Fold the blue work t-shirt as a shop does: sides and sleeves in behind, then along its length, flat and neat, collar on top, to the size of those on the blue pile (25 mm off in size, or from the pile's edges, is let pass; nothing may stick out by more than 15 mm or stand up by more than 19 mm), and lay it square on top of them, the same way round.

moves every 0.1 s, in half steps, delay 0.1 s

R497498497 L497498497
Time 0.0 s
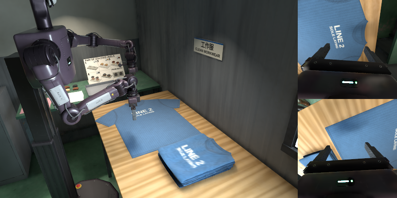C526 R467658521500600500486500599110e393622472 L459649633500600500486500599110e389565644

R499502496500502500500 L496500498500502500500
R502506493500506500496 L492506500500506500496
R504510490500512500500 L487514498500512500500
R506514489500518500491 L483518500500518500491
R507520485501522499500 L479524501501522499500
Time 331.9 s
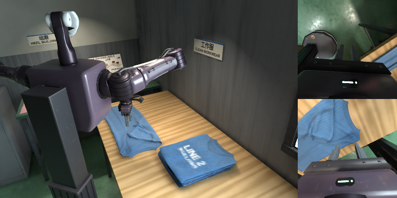C526 R460663507500600500493500400048e526568491 L346685550505598517532483593022e290571509

hold
hold
hold
hold
hold
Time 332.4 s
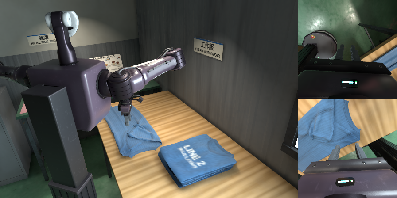C526 R460662507500600500493500400048e526568491 L346685550506598516532483593022e290571509

hold
R504500499 L509498497500504500500
R507500499500498500503 L517494495500508503500
R511500500 L526492492500510503500
R514502500500498500500 L531490492500514503504
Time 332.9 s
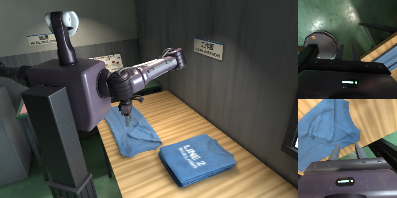C526 R461663507500600500494500400048e527568490 L349684549505599516537483591022e290573510

R517502500500496500500 L538490491500518503500
R518502502500496500493 L545490490498522504500
R521504505500494500500 L554488487498524504500
R524506505500494500491 L560488487498528504500
R525506503500494500500 L561488483497530506500
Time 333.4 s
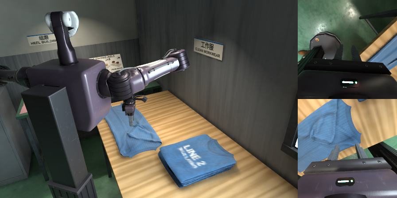C526 R466664509500600500499500400051e530568485 L362681547505599514557486581026e293585517

R525506503500494500500 L561488483498530507500
R525506503503494500500 L561490483498530507500
R525508503503494500496 L560492482497530506500e551560553
R523508503500494500500 L556494480498528504500e557534556
R523508503500494500500 L554494481498528504500e557506565
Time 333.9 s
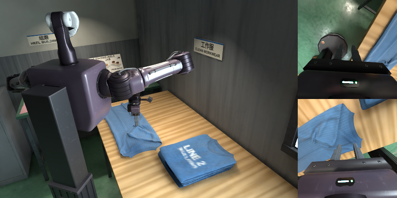C526 R473666510500600500505500400038e534570479 L379679542503599510578491562026e305601531

R521508502500494500500 L553494480498528504500e565486571
R523508503500494500496 L551494478498530507504e571478574
R523510503500494500500 L551494478498532507500e575480567
R521510502500494500500 L551494478497530506500e577482557
R520510503500494500500 L551496476498530504500e580482548
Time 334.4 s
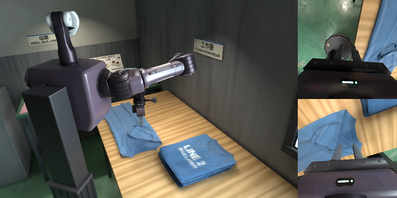C526 R479669511500600500510500400034e536570476 L392678538501600508592496539026e320597546

R520510503500494500496 L549496476498530504503e580484540
R520510503501494499500 L547498474497530506500e578484536
R520510503501494499500 L546498473497532506500e579482530
R518510502500494500500 L544498474498532504500e576476524
R518512502500494500500 L543498473499530501500e569476517
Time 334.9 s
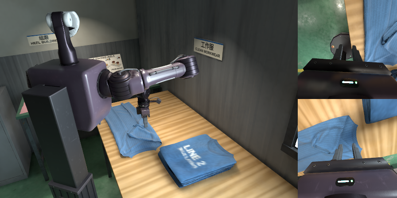C526 R485672513500600500517500401030e537572472 L407677531498600507600502507029e347591558

R518512502500494500500 L543500470499528501500e570478513
R518512502500494500500 L543502467499530501500e573474510
R518514502500496500500 L543504464497530500500e572468506
R518516502501496499500 L542504463497528500500e574462502
R518516502501494499500 L542506463497528500500e574466496
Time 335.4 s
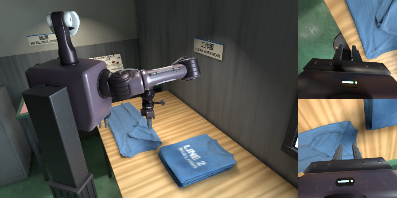C526 R491677514500600500522500402030e538574469 L419678522498600505598503479029e368582560

R518514505500494500500 L542508460497530500500e568486490
R517516503500494500500 L541510458499530499500e561500489
R516518502500494500500 L538510458499528499500e554508487
R516518502500494500500e503516494 L536510460497528500500
R514518503501494499500e503522497 L535512458497530500500
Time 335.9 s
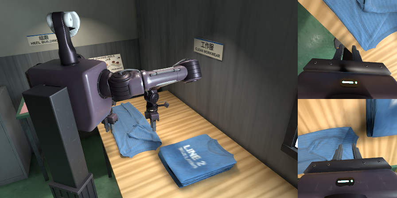C526 R496682515500600500527500404030e539576467 L431681511499600503588502452029e386582556

R514520503501494499500 L533514460499530499500
R513520502500496500500 L533514463499528499500
R511518500500496500500 L530516465497528500500
R510520502500494500500 L528516468497530500500
R510520502500494500500 L525516471497530500500
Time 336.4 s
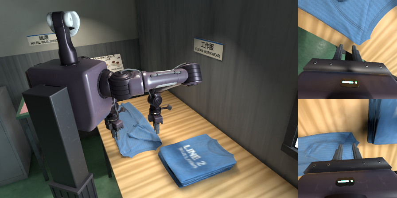C526 R500688516500600500532500405030e539579467 L441686501500600502570501429029e398585550

R507520502500494500500 L522518474497528500500e523520484
R506520500 L517518478499526499500e519520485
R503520500501496499500 L516518482499526499500e517514486
R503520500501496499500 L514522486499522499500
R504522499 L510526487500516500500
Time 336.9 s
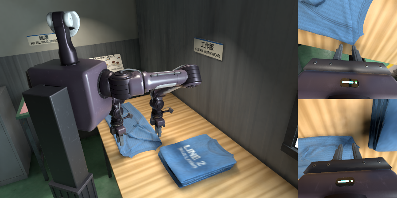C526 R503694516500600500536500407030e539581468 L447692495500600500550500414029e404590546

R501520499500498500500e499518501 L507526490500512500500
R500518497e499520499 L506524492501512499500e506520492
R500516497500498500500e499514501 L504522493501510499500e499530493
R499512499 L502520496500508500500e496528496
R497508500 L500514497500506500500e494524497
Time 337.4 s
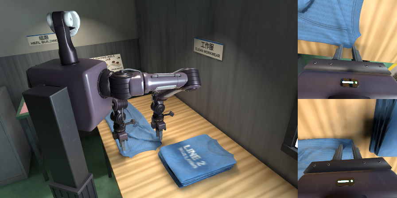C526 R503699516500600500538500407030e538585468 L449699493500600500541500409029e406596543

R499506499500498500500 L500510497500506500500e496518498
R499504499 L500506497e497510500
hold
hold
hold
hold
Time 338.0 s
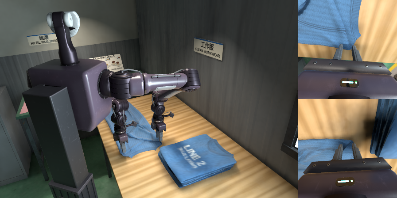C526 R503701516500600500539500408030e538586468 L449700493500600500538500408029e405599542

L497500500
R494496500 L494500500
L494498500
L494498500
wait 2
R499502499 L499502499
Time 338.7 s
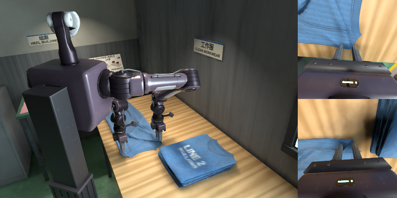C526 R503700516500600500539500408030e538586469 L448700493500600500538500408029e405599543

R499504499 L499506499
R497508500 L497508497
R497510500 L497510497
R497512500 L499512499500500497500
R497512500 L499512499e489520500
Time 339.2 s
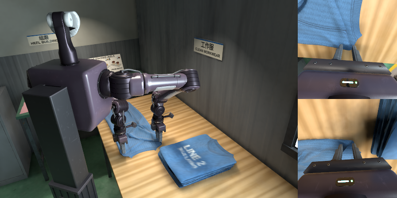C526 R503703516500600500539500408030e538587470 L448703493500600500538500408029e405600542

R497512500 L497512500e486526500
R499512499 L497514500e490522498
R499512499 L497514497e494516497
R497510500 L497512497
R497508500501500499497 L497508497
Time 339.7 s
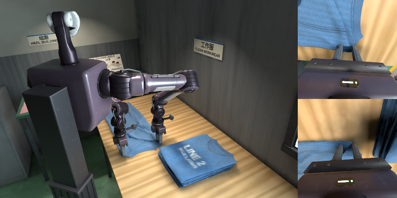C526 R503707517500600500539500408030e537589471 L448707493500600500539500408029e403606542

R499506499501502499496 L499506499
R499502499500502500509
hold
hold
hold
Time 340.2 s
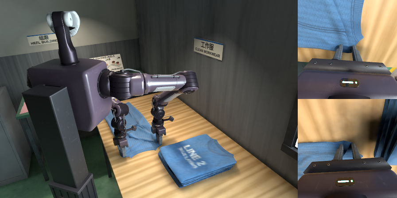C526 R503708517500600500538500407027e537589471 L448708493500600500538500408029e403606541

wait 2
R496500498
R496502498
R499504499 L497500500
R499504499 L497502500
R499506499
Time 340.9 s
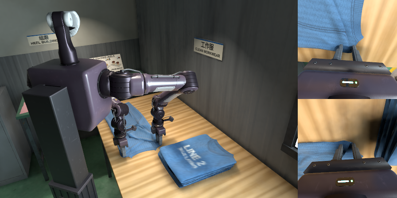C526 R503709517500600500538500407028e537590472 L448708493501600500538500408029e403606541

R499506499
hold
L499500499
hold
hold
L499502499
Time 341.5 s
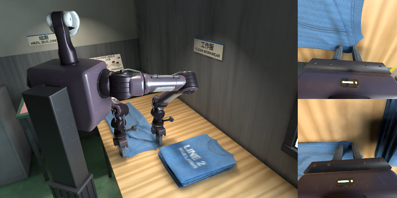C526 R503709517500600501538501407028e537590472 L448708493500600500538500408029e403606541

hold
R499502499
hold
R499504499
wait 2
R499504499500500500495 L497500500500500500494
R497504500 L497502503
R496504501499500499490 L496502504500500500490
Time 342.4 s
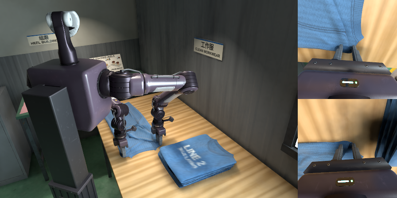C526 R503709517500600501538501408028e537590472 L448709493500600500538500408029e403606541

R497504503499500499490 L496500504499500499490
R497504500499500499493 L496500504499500499490
R497504500 L497502503
R497504500499500499497 L497502503500500500494
R497504500 L496502504
